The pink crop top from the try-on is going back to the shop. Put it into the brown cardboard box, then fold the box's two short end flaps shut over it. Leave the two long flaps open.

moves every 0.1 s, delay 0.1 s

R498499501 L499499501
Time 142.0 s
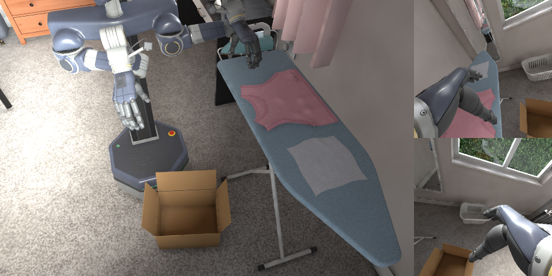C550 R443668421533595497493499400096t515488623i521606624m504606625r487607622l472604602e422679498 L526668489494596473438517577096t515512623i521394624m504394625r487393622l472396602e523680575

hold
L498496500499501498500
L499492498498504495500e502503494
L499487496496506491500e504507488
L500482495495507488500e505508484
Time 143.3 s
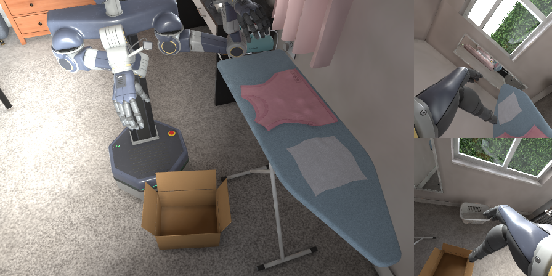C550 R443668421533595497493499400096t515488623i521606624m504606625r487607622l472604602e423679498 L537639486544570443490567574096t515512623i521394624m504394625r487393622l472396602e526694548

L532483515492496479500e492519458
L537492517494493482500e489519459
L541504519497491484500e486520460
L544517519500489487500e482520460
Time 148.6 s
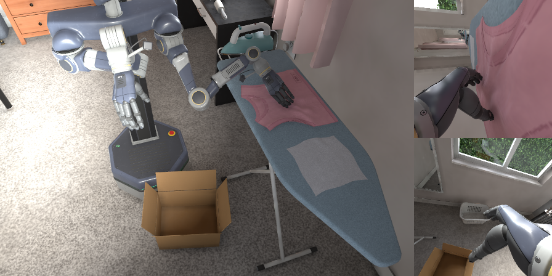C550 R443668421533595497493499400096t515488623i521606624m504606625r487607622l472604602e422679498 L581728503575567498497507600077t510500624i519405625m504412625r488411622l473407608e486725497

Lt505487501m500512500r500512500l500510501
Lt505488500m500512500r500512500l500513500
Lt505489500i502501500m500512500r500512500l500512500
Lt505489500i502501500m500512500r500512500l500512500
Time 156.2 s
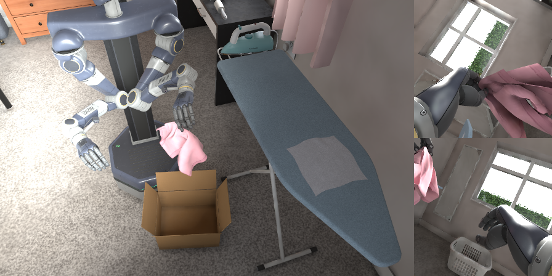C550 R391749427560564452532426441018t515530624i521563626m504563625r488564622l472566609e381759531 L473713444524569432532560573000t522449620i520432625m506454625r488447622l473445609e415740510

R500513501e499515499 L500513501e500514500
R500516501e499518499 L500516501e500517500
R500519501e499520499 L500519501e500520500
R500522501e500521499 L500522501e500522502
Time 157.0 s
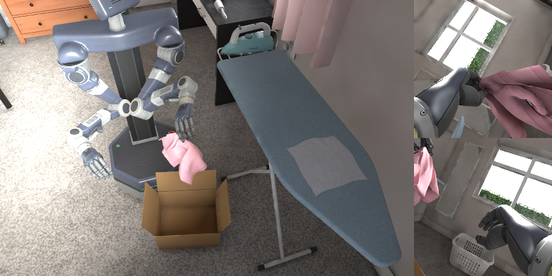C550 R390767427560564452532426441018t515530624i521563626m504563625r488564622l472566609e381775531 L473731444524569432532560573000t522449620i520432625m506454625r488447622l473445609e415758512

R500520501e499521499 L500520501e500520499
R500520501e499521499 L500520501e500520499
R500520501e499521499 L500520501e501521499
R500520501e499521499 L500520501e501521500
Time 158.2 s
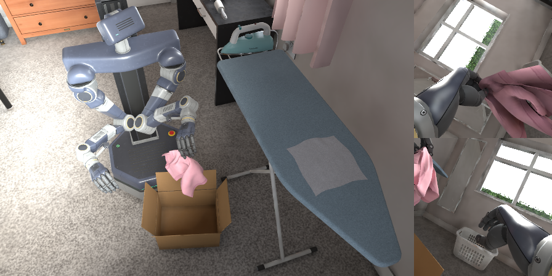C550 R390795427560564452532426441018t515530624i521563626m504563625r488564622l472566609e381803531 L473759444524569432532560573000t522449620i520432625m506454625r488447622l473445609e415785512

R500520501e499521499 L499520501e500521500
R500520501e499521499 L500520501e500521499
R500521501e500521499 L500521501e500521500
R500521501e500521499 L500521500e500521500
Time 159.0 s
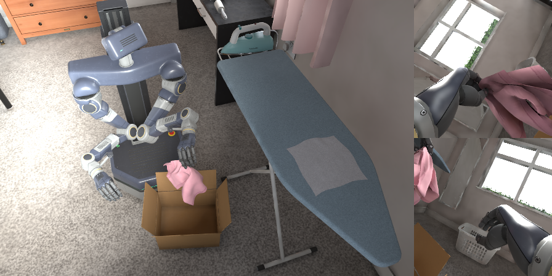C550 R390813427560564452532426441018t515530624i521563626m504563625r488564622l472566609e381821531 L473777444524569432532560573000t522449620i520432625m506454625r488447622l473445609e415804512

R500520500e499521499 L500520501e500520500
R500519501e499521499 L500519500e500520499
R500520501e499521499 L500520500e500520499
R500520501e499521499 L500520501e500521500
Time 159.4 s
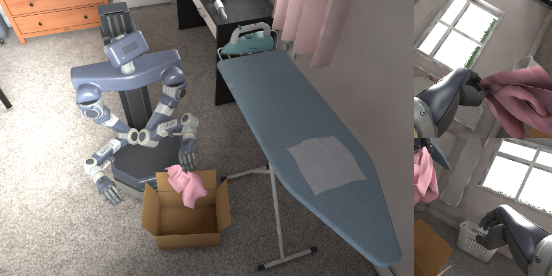C550 R391822427560564452532426441018t515530624i521563626m504563625r488564622l472566609e381831531 L473786444524569432532560573000t522449620i520432625m506454625r488447622l473445609e415813512

R500520501e499521499 L500520501e500521500
R500521501e500521499 L500521501e500521501
R500520500e499521499 L500520501e500521500
R500520500e499521499 L500520501e500521500
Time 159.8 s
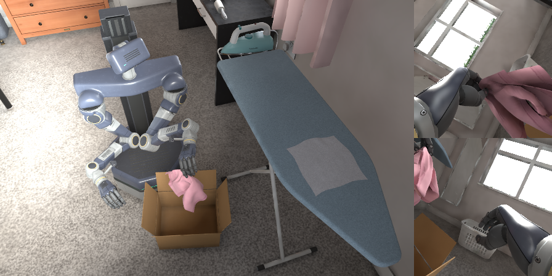C550 R391832427560564452532426441018t515530624i521563626m504563625r488564622l472566609e381840531 L473796444524569432532560573000t522449620i520432625m506454625r488447622l473445609e415823512

R500519501e499521499 L500519501e500520499
R500517501e498522499 L500517500e500518497
R500513501e497521498 L500513500e500515494
R499510500e498515498 L500510501e500511496
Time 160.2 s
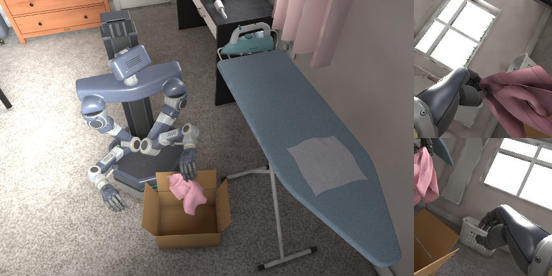C550 R391841427560564452532426441018t515530624i521563626m504563625r488564622l472566609e381849531 L473805444524569432532560573000t522449620i520432625m506454625r488447622l473445609e415831511

R499506500e499508499 L500506501e500507499
R500503501
hold
hold
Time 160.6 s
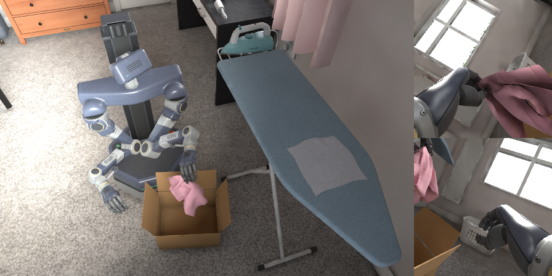C550 R390842427560564452532426441018t515530624i521563626m504563625r488564622l472566609e381851530 L473806444524569432532560573000t522449620i520432625m506454625r488447622l473445609e415832510

hold
hold
hold
hold
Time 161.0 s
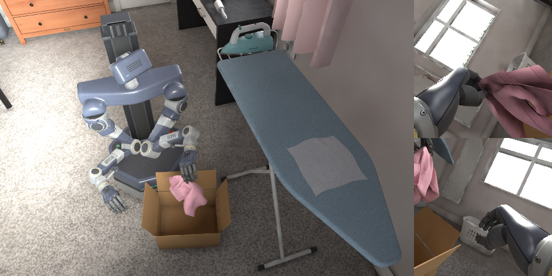C550 R390842427560564452532426441018t515530624i521563626m504563625r488564622l472566609e381851531 L473806444524569432532560573000t522449620i520432625m506454625r488447622l473445609e415832510

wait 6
L500502501500501500500
L500511500504503500500
L500522499508505500500
L500533498511508500500e511506498
L500540497514510501500e513506496
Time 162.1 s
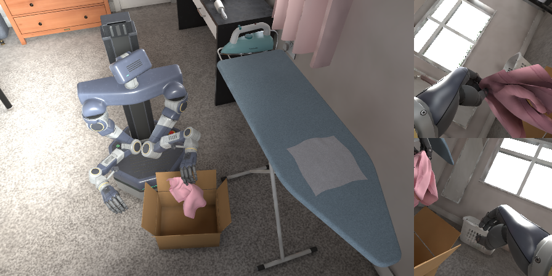C550 R390842427560564452532426441018t515530624i521563626m504563625r488564622l472566609e381851530 L473813444520575437536554576000t522449620i520432625m506454625r488447622l473445609e418834510

L500542497515511501500e514505496
L500543497515511501500e514506497
L500544497515511501500e514507498
L500546497515511500500e514507499
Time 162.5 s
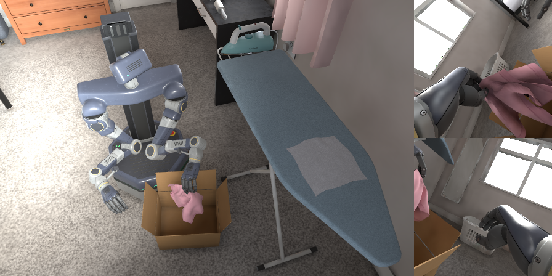C550 R390842427560564452532426441018t515530624i521563626m504563625r488564622l472566609e381851530 L472833443510588453549537579000t522449620i520433624m506454625r488447622l473445609e424837509

L500549498514510500500e513507501
L500551498514509501500i501512497e512507503
L500552498513509501500e512507504
L500552498511508500500e512507504
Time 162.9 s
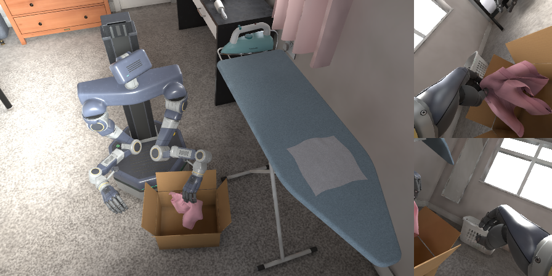C550 R390842427560564452532426441018t515530624i521563626m504563625r488564622l472566609e381851531 L472856442503596473560520577000t522449620i520433625m506455624r488447622l473445609e430840510

L500552499510507500500e511507504
L500552499509507500500e511506502
L500553499508506500500e511505502
L500553499507505500500e512504501
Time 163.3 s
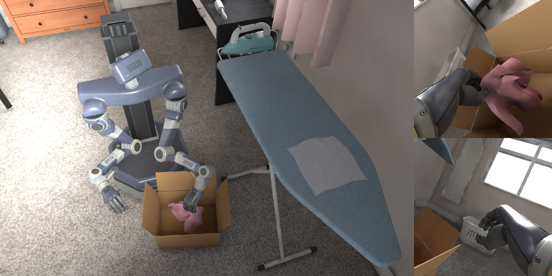C550 R391842427560564452532426441018t515530624i521563626m504563625r488564622l472566609e381851530 L472880442500599488569509572000t523449620i521433625m506456624r488447622l473445609e435843511

L500552500505504500500e512503501
L500552500503503500500e512503501
L500548500502502500500e512503500
L500542500502501500500e512502498
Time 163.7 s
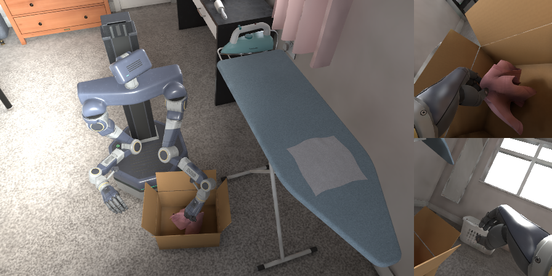C550 R390842427560564452532426441018t515530624i521563626m504563625r488564622l472566609e381851531 L472904442499600495573504568000t523449620i521433625m506457624r488447622l473445609e440844511

L500536500e511500497
L500530500501501500500
L500522500
L500516500t498487493m499500500
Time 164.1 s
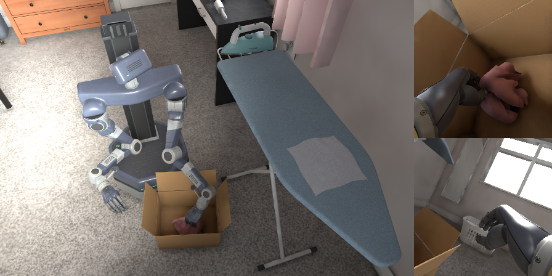C550 R390842427560564452532426441018t515530624i521563626m504563625r488564622l472566609e381851531 L472919442499600498574502567000t521447619i521432625m505462621r488447622l473445609e445844509

L500508500t497500499i500506498m499489503r499492501l498493502
Lt495525505i500493500m499471506r499482501l498481502
Lt495538507i500485501m499463505r498471501l501475500
Lt497539505i500483501m500465502r501480499l501479499
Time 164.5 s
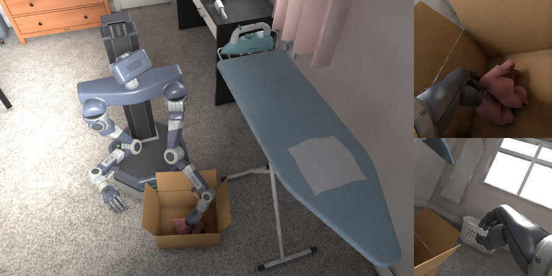C550 R391842427560564452532426441018t515530624i521563626m504563625r488564622l472566609e381851531 L472922442499600498574502567008t517459622i521429625m503443625r487434623l471432611e446844509

Lt499525501i500488500m502475498l501487498
Lt500511499i500494499m502482497r501494499l500493499
Lm502488497
Li499501500m501492499
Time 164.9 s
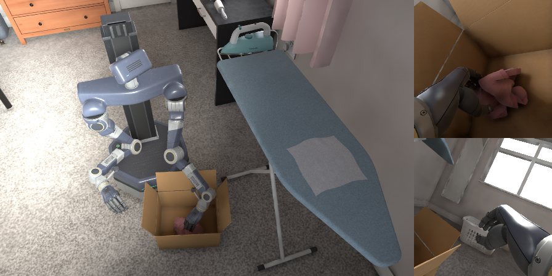C550 R391842427560564452532426441018t515530624i521563626m504563625r488564622l472566609e381851531 L472922442499600498574502567064t515490624i522410625m504412624r487417622l472414610e446844509

Li499503500m501496500
Li498505500m501499501
Li498506500m500500501
Li498506500m500501502
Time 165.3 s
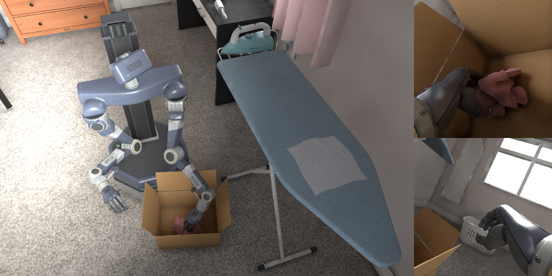C550 R391842427560564452532426441018t515530624i521563626m504563625r488564622l472566609e381851531 L472922442499600498574502567066t515491624i522411625m505410623r487415622l472413609e446844509

Li499506500m500501502
Li499506500m501501502
Lm501501501
Li499504501
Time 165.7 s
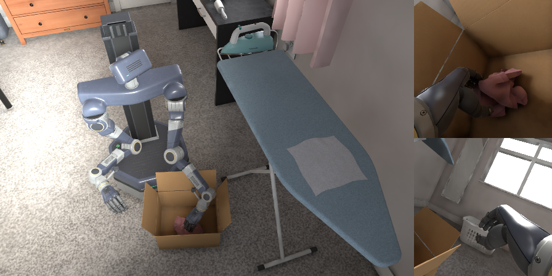C550 R391842427560564452532426441018t515530624i521563626m504563625r488564622l472566609e381851531 L472922442499600498574502567061t515491624i521416625m504415625r487415622l472413609e446844509

hold
Lm501499500
hold
Lm500499500
R500500500 L500498500t500504500i499497499m500495500r500496500l501499500
R500503501 L501488500t500505500i499495499m501493500r500495500l501498500
R501506502 L502475500499499500500i499494499m501493500l501498499
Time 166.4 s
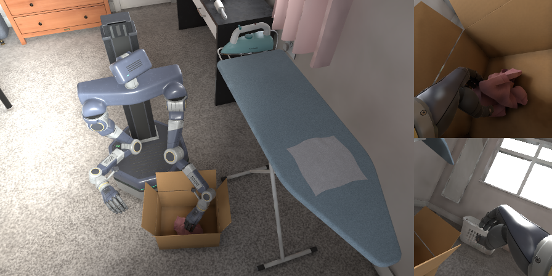C550 R391843427560564452532426441018t515530624i521563626m504563625r488564622l472566609e381851531 L472920442499600498574502567066t515494624i521414625m504412625r487412622l473411609e446844510

R502509502 L502462500499498501500m501495500l500497499
R503512502500499500500 L503454501499498502500i499498500
R502514503 L504450501498498502500e489496496
R502513503 L504449501498498502500e491494493
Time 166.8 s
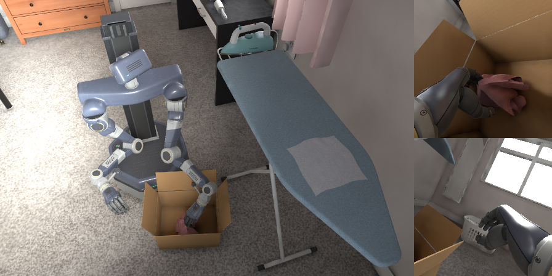C550 R392848428560564452532426441018t515530624i521563626m504563625r488564622l472566609e384850532 L474901442497600495572505570073t515496624i521409625m504408625r487410622l473410609e440843510

R503513503 L504449500499497502500m501501500e494492492
R503513503 L506450500499497502500t500499500i499502500m500503500r500501500l500499500e497491489
R502514502 L511451499497496503500t500495501i500503501m500501500r500504500l500503500e502489485
R502515502 L518455498496494504500t500496500i500504500m500503500r500503500e507487483
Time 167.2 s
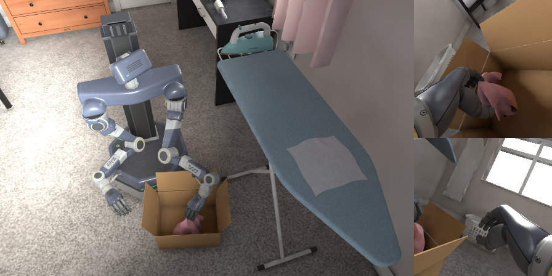C550 R393854429560564452532426441018t515530624i521563626m504563625r488564622l472566609e386848533 L477879442494599491568510573070t515495624i521411625m504409625r487412622l473410609e439840506

R502514503 L529462495495492506500t500495500i500505500m500505500r500504500l500505500e515484480
R503514503 L538470492493490507500t500493500i500508500m500509500r500508500l500506500
R503514502 L543477491492488508500t500491500i500511500m500512500r500510500l500506500
R503513502 L545481491491487508500i500508500m501512500l500509500
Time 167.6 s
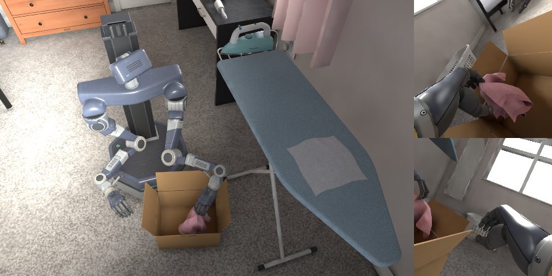C550 R394861430560564452532426441018t515530624i521563626m504563625r488564622l472566609e388847534 L492865439486597480554524580053t515486625i521420626m504418626r487420622l473418609e448833497

R502513502 L546482490491487508500t500490500i500511500m500512500r500505500l500506500
R502513502 L545483490491488508500t500490500i500508500m500508500r500509500l500508500e531482488
R503513502 L545486492491488507500t500490500i500511500m500511500r500513500l500511500e531483491
R503513501 L546489494491487507500t500495500i500506500m500506500r500506500l500505500e531487496
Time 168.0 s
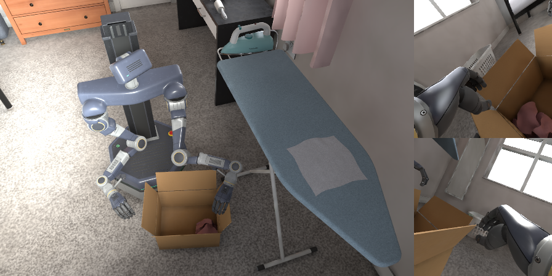C550 R395867430560564452532426441018t515530624i521563626m504563625r488564622l472566609e389847534 L512858434480591464535541584029t515475625i521432626m504431626r487431622l473429609e462826492

R502513501 L546496498491487508500t500496500i500505500m500505500r500505499l500505500e532490501
R502514501 L545503500491487508500t500498499m500502499
R503515501 L540516502491488507500t500490497i500506498m500504498
R503516501 L533527503492489506500t500498499i500502499m500501499r500501500
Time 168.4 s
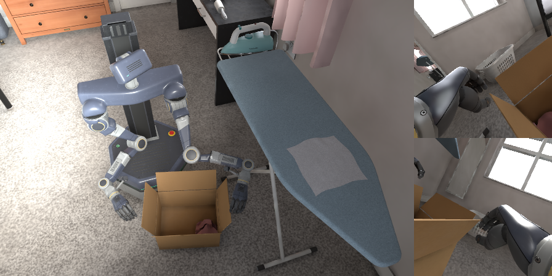C550 R397873431560564452532426441018t515530624i521563626m504563625r488564622l472566609e389847534 L531860433477583448513555583017t516469624i521438625m504437625r487436621l473433609e477823495

R503514500 L518533502495492505500t500493499i500504499m500502500
R502511500 L503533501497495502500t501489497i499506499m500503500
R501508500 L496528501t501487496i499506498m500504499
R500505500 L496521501499498500500t499507502i500495501m500498501
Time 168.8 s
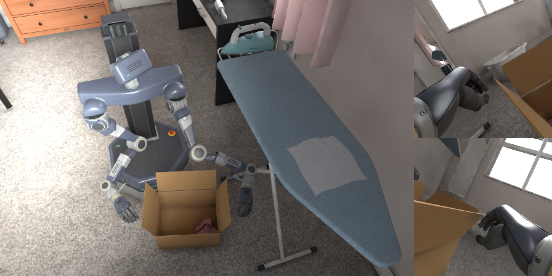C550 R398879431560564452532426441018t515530624i521563626m504563625r488564622l472566609e389847533 L535874433478579442503560580000t516458621i520444623m504440624r487436621l473434609e481827500

R500502500 L497511500
L498503500500500500500
R500500501
hold
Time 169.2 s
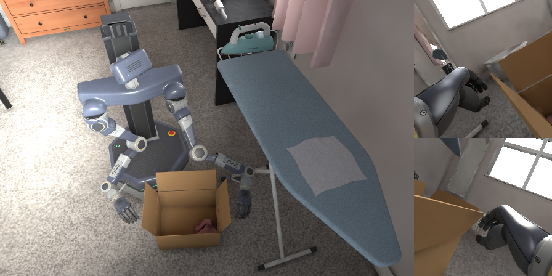C550 R398879431560564452532426441018t515530624i521563626m504563625r488564622l472566609e389847533 L535877433478578442502560580018t515469624i521437625m504437625r487436621l473434609e482828501

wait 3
R499500499
L500499500
R500499500
hold
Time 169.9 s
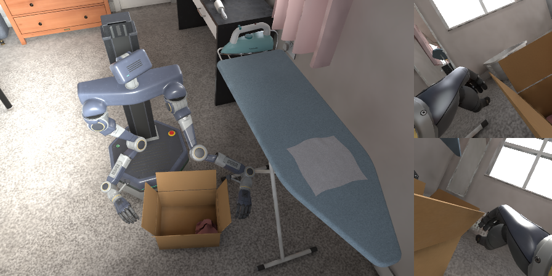C550 R398880430560564452532426441018t515530624i521563626m504563625r488564622l472566609e389847533 L535877433478578442502560580018t515470624i521437625m504437625r487436621l473434609e482828501

hold
R508502501e500499503 L489500501
R518503502 L478501500500501500500
R526499502 L468497499498505498500e473505492
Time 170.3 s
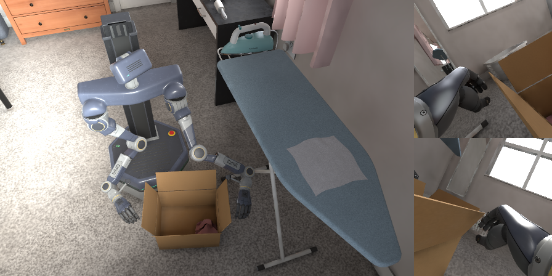C550 R402880431560564452532426441018t515530624i521563626m504563625r488564622l472566609e390846534 L530877433478578442503560580018t515470624i521437625m504437625r487436621l473434609e477829500

R530494503500499501500 L463492498497508496500
R533491503 L460491498496511494500
R535490502501499501500 L460492498495513493500
R537494502501499501500 L460498498494514493500
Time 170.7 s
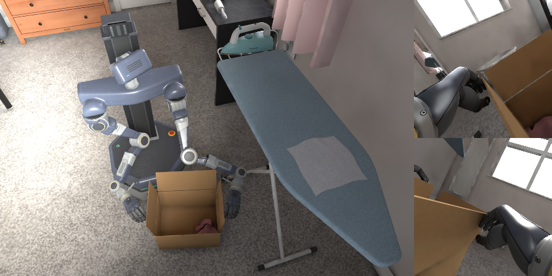C550 R414878432560565453534426441018t515530624i521563625m504563625r488564622l472566609e396841538 L516874432476577441517563575018t515470624i521437625m504437625r487436621l473434609e465832498

R538499502501499501500 L460504497494514493500
R537506503501498501500 L461512497494514493500e487506504
R536512503500498501500 L464517498494514493500
R533519502500499501500 L468522498494514493500
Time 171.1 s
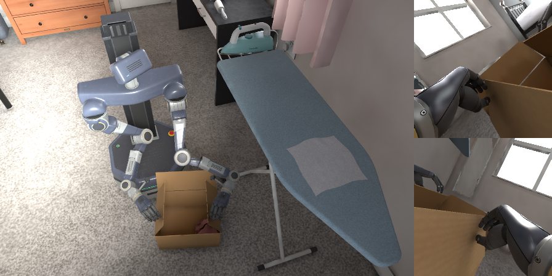C550 R430879433560567456537428441018t515530624i521563625m504563625r488564622l472566609e400838539 L498878431472575440539566564018t515470624i521437625m504437625r487436621l473434609e458835500

R530523501501499501500 L473525498494513493500
R523524501501498501500 L480525499494512494500
R516522501501499501500 L486523500495510495500
R509520501501499501500 L490519500496508496500
